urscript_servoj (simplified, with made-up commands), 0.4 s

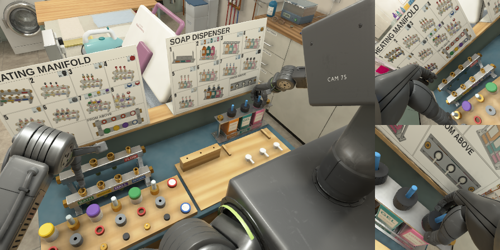R joints 97 64 -120 89 69 -34 40, 583 -387 141, 0 0 -100, 100 0 0, 45, tips 12 10 105, 17 68 105, 3 68 105, -10 68 102, -23 71 92. L joints 137 96 -117 134 77 -79 39, 401 347 332, 0 0 -100, -100 0 0, 81, tips 13 10 103, 18 -89 104, 3 -90 105, -11 -90 102, -24 -88 86. Torso joints 831. Base. Camera -13 275 794, 64 -33 -69, -46 -89 1
right: servoj([1.6923, 1.1241, -2.0985, 1.5494, 1.2055, -0.5908, 0.6897])
right: rq_move(112)
right: set_thumb([0.012, 0.010, 0.105])
right: set_index([0.017, 0.068, 0.105])
right: set_middle([0.003, 0.068, 0.105])
right: set_ring([-0.010, 0.068, 0.102])
right: set_little([-0.023, 0.071, 0.092])
left: servoj([2.3932, 1.6826, -2.0375, 2.3444, 1.3500, -1.3781, 0.6878])
left: rq_move(0)
left: set_thumb([0.013, 0.010, 0.103])
left: set_index([0.018, -0.089, 0.104])
left: set_middle([0.003, -0.090, 0.105])
left: set_ring([-0.011, -0.090, 0.102])
left: set_little([-0.024, -0.088, 0.086])
set_torso([0.831])
set_base([0.000, 0.000, 0.0000])

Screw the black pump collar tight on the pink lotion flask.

right: servoj([1.6911, 1.1254, -2.0985, 1.5501, 1.2042, -0.5899, 0.6900])
right: rq_move(193)
right: set_thumb([0.013, 0.018, 0.105])
right: set_index([0.017, 0.060, 0.105])
right: set_middle([0.003, 0.059, 0.105])
right: set_ring([-0.010, 0.059, 0.102])
right: set_little([-0.023, 0.064, 0.092])
set_base([0.000, 0.000, -0.0002])
